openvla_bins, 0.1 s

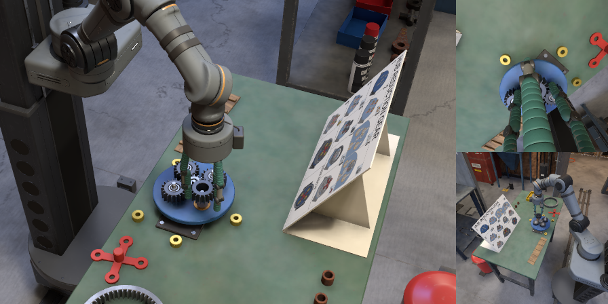R -45 88 1396, -3 72 69, -47 60 -64, 66. Base. Camera 1135, 3 -72 -70

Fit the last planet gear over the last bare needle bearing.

128 131 131 128 128 127 118 128 128 128
